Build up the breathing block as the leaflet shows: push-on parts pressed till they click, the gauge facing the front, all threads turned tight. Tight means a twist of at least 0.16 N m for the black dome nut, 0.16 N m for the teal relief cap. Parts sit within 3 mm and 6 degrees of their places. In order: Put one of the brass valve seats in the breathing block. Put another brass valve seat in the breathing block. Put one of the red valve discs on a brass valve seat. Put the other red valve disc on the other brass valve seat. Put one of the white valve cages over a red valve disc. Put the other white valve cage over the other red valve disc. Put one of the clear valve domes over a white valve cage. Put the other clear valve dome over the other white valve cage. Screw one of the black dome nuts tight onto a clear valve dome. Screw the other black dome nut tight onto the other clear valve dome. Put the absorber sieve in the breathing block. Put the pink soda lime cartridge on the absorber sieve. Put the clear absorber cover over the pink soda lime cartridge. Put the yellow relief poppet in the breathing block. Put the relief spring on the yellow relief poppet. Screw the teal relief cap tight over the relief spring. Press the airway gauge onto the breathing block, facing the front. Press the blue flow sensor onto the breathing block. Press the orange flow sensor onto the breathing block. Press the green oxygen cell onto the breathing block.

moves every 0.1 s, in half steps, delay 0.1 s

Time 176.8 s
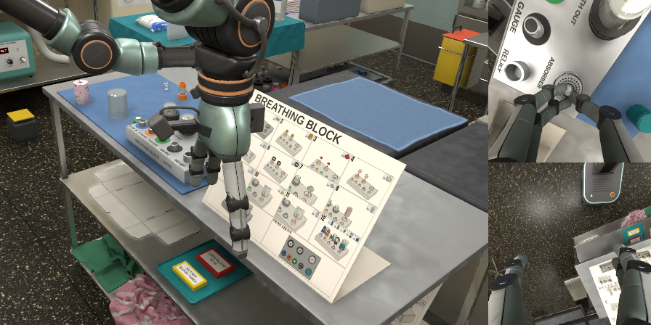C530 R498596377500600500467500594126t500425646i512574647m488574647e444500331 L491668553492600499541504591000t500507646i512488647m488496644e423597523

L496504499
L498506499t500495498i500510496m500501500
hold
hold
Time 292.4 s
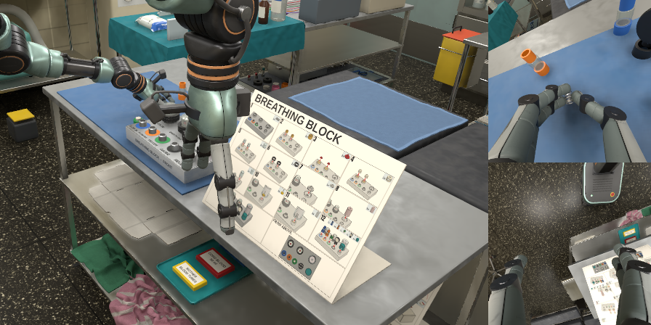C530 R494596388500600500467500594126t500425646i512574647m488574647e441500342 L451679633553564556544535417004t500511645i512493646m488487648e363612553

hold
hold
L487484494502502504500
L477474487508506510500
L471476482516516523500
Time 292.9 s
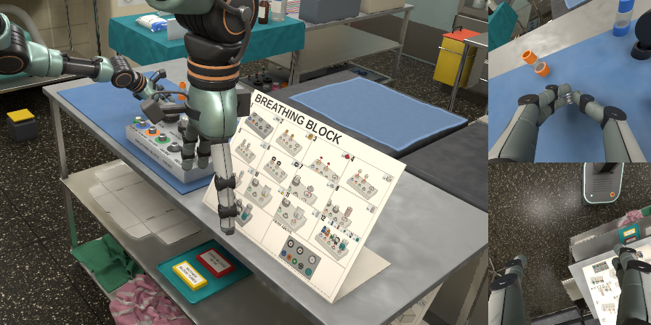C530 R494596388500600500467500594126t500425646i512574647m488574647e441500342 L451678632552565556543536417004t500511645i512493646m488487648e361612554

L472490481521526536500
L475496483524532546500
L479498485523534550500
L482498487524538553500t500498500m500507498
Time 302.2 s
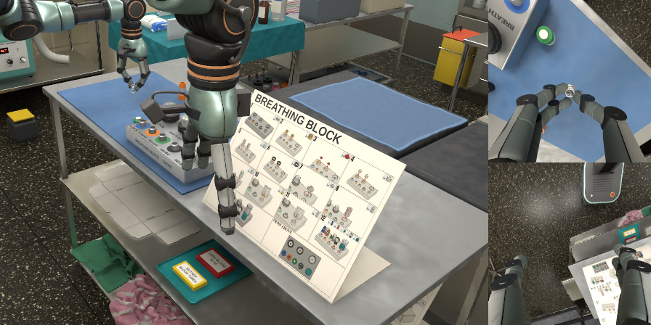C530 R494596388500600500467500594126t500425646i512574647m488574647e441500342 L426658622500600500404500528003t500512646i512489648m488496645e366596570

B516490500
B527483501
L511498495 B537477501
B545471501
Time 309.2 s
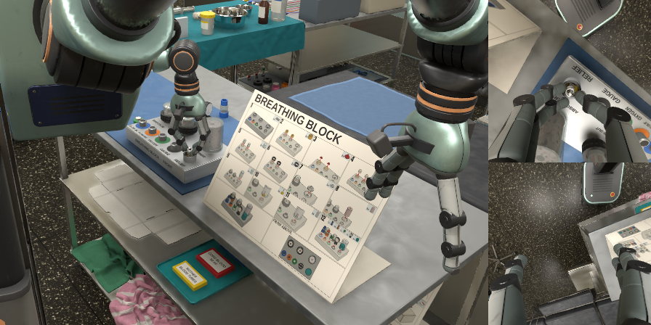C530 R556596374500600500466500594126t500425646i512574647m488574647e504499328 L476664538506600496404507528017t500519646i512483647m488488645e393607536

Lt500521500i500479500m500475501
Lt500513499m500482500
Li500492500
hold
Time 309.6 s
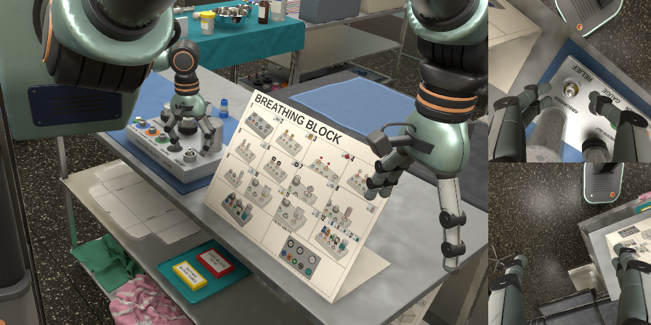C530 R556596374500600500466500594126t500425646i512574647m488574647e504499328 L476664538506600496404507528062t500541646i512461647m488462647e393607536

Lt500501500
hold
L500484500503500502500
L500456500508498510500
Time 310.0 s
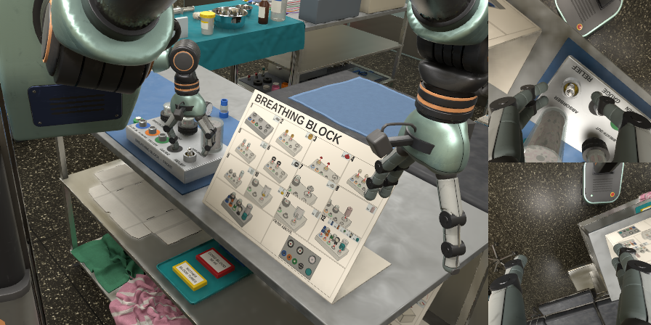C530 R556596374500600500466500594126t500425646i512574647m488574647e504499328 L476663538506600497404506528065t500542645i512459647m488460646e393607536

L507432505508496513500
L514418515504494508500
L531426532500494503500
L551448556500492500500
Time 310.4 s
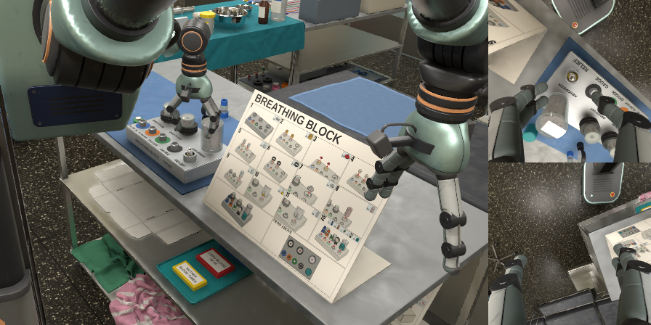C530 R556596374500600500466500594126t500425646i512574647m488574647e504499328 L480648541500600500403500524065t500542645i512459647m488460646e402606542

L565474568500490500500
L571490572500490500500
L571498570500490500500
L571498570501490498500
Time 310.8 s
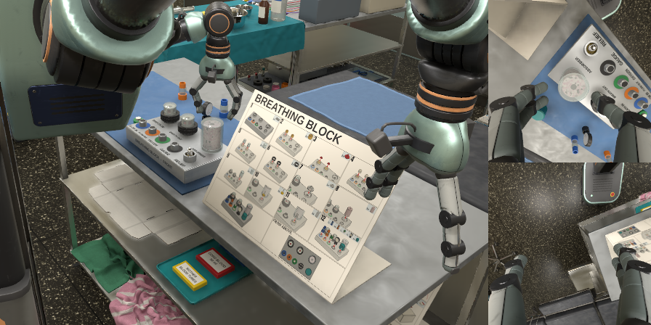C530 R557596374500600500466500594126t500425646i512574647m488574647e504500328 L495645556499600499401500517065t500542645i512459647m488460646e420609542

L571498572501490498500
L570502571503490500500
L571508572503490500500
L570518571501490498500
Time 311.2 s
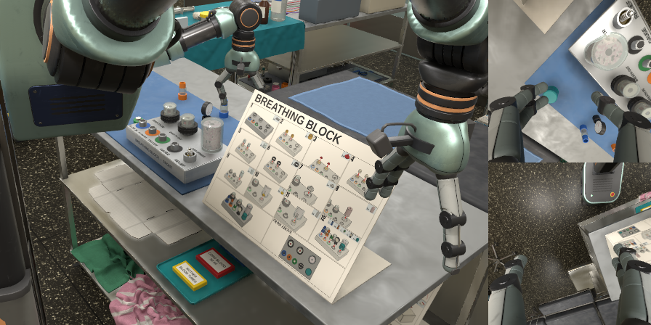C530 R556596374500600500466500594126t500425646i512574647m488574647e504500328 L510646571499600499400499510065t500542645i512459647m488460646e440608541

L564536565501490498500
L554558555503490500500
L537576538503492500500
L516584519504494498500
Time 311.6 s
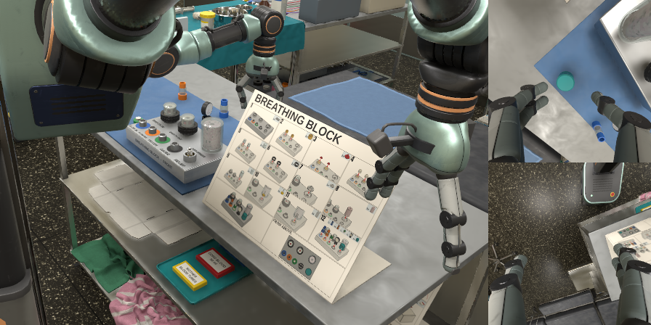C530 R557596374500600500466500594126t500425646i512574647m488574647e503500328 L522657583499600499400499503065t500542645i512459647m488459646e456603540

L503580507504494498500
L496562502
L497536500501498498500
L497516500
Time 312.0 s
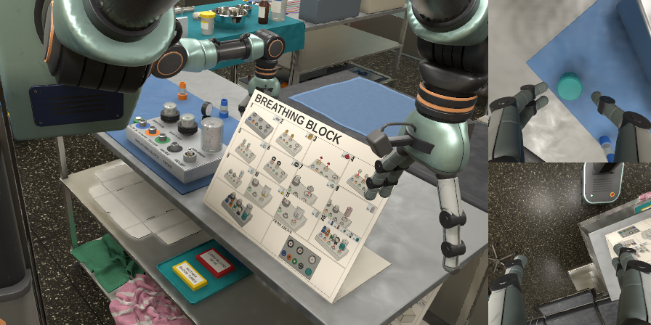C530 R556596374500600500466500594126t500425646i512574647m488574647e503500328 L523670584500600500400500500065t500542645i512459647m488459646e459603538

hold
hold
hold
L496510499t500495500i500505499m500505500
L496524499
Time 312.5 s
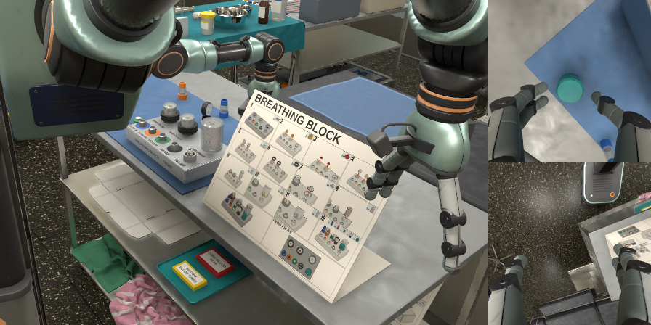C530 R557596374500600500466500594126t500425646i512574647m488574647e503500328 L523671584500600500400500500065t500542645i512459647m488460646e459603538

L496526499t500495500i500505500m500505500
L497518500t500495500i500505500m500505500
Lt500495500i500505500m500505500
L498500499t500495500i500505500m500505500
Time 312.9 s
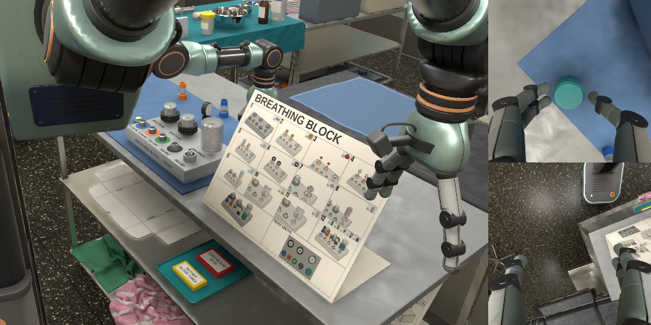C530 R557596374500600500466500594126t500425646i512574647m488574647e503500328 L523676584500600500400500500053t500536645i512466646m488466647e460603537

Lt500495500i500505500m500505500
Lt500495500i500505500m500505500
Lt500495500i500505500m500505500
Lt500501500i500499500m500505500
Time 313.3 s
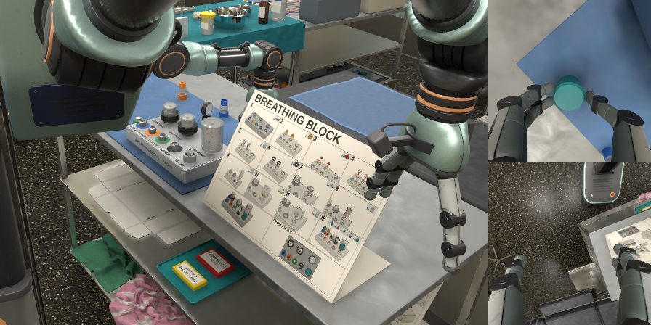C530 R556596374500600500466500594126t500425646i512574647m488574647e503500328 L523676584500600500400500500042t500530646i512470647m488471647e460603537

Lt500496499i500503499m500503499
Lt500489497i500507498m500507498
L498492499t500482495i500512497m500510497
L498468499500498500500i500512497m500511497
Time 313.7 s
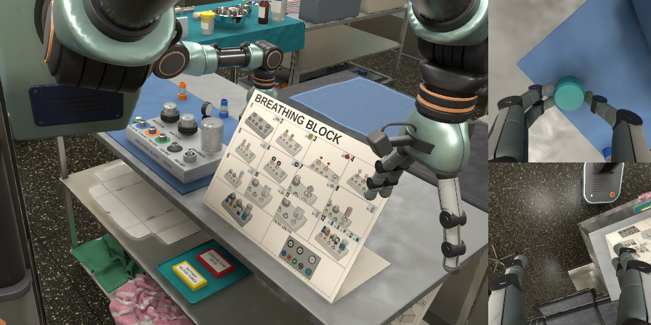C530 R557596374500600500466500594126t500425646i512574647m488574647e503500328 L523676584500600500400500500040t500529645i512471646m488472646e460603537

L497436500t500483495i500513497m500513497
L496410499500496500500
L492396494500492500500
L485390487500490500500
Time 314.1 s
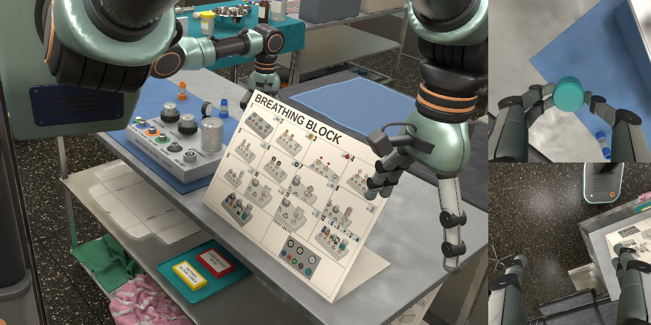C530 R557596374500600500466500594126t500425646i512574647m488574647e503500328 L522659584500600501400500496039t500528645i512472646m488472646e455603540

L473398476499492502500
L453420455497492500500
L438444439498490499500
L424472427500490500500
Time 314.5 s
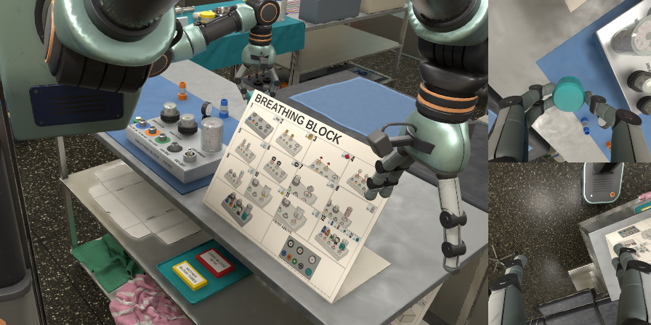C530 R557596374500600500466500594126t500425646i512574647m488574647e504500328 L514642575501600501401501490039t500528645i512472646m488472646e444606543

L419490421499490502500
L417500420497490500500
L420500422497488500500
L422500423497490500500
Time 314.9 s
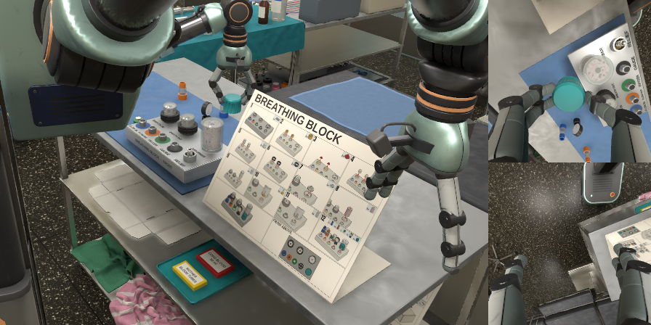C530 R556596374500600500466500594126t500425646i512574647m488574647e504500328 L497640559500600501402501482039t500528645i512472646m488472646e423608544

L420502422497490500500
L420502422499490502500
L422506423497490500500
L438530439497492500500
